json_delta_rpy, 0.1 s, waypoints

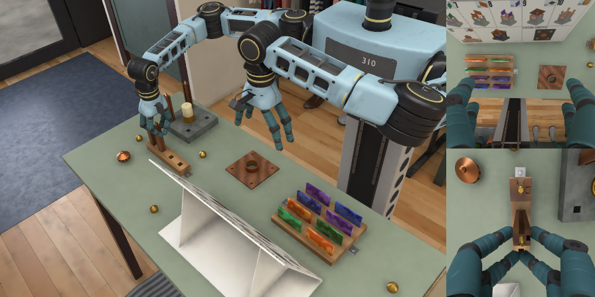R 471 -454 127, 0 0 -100, -100 1 0, 16, tips 19 -15 131, 19 18 131, -19 5 131, -19 -9 131. L 408 -52 314, 0 0 -100, 0 -100 0, 112, tips 19 66 131, 19 -66 131, -19 -66 131, -19 66 131. Base. Camera 902 434 895, -45 -59 -67, -74 67 -10

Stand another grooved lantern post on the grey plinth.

{"right": {"position": {"x": -0.4, "y": 0.2, "z": 3.3}, "rotation": {"roll": 0.2, "pitch": 0.0, "yaw": -0.7}, "grip": 0.01, "thumb": {"thumb_x": 0.0, "thumb_y": 6.5, "thumb_z": -1.7}, "index": {"index_x": 0.0, "index_y": -9.3, "index_z": -2.7}, "middle": {"middle_x": 0.0, "middle_y": -9.2, "middle_z": -4.3}, "ring": {"ring_x": 0.0, "ring_y": 9.5, "ring_z": -3.3}}, "left": {"position": {"x": -0.1, "y": 0.7, "z": -0.8}, "rotation": {"roll": -0.1, "pitch": -0.1, "yaw": 0.0}}, "base": {"forward": -0.1, "left": 0.2, "turn_left": 0.0}}
